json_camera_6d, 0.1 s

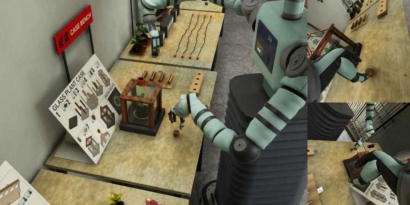R 4 -256 1551, 0 80 60, 20 59 -78, 44, tips 13 11 104, 18 67 105, 3 67 106. L 102 91 1414, 3 79 61, 50 51 -69, 40, tips 13 -13 104, 18 -66 105, 4 -65 105. Base. Camera 1007, -2 -79 -61
{"right": {"position": [0.004, -0.256, 1.551], "rotation": [0.979, -0.120, 0.164, 0.203, 0.589, -0.782], "gripper": 0.044, "thumb": [0.013, 0.011, 0.104], "index": [0.018, 0.067, 0.105], "middle": [0.003, 0.067, 0.106]}, "left": {"position": [0.102, 0.091, 1.414], "rotation": [0.864, -0.324, 0.386, 0.503, 0.515, -0.694], "gripper": 0.040, "thumb": [0.013, -0.013, 0.104], "index": [0.018, -0.066, 0.105], "middle": [0.004, -0.065, 0.105]}, "base": [0.000, 0.000, 0.000]}

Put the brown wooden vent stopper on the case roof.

{"right": {"position": [0.004, -0.256, 1.551], "rotation": [0.979, -0.120, 0.164, 0.203, 0.590, -0.781], "gripper": 0.044, "thumb": [0.013, 0.011, 0.104], "index": [0.018, 0.067, 0.105], "middle": [0.003, 0.067, 0.106]}, "left": {"position": [0.101, 0.094, 1.414], "rotation": [0.864, -0.324, 0.385, 0.503, 0.515, -0.694], "gripper": 0.040, "thumb": [0.013, -0.013, 0.104], "index": [0.018, -0.066, 0.105], "middle": [0.004, -0.066, 0.105]}, "base": [0.000, 0.000, 0.000]}
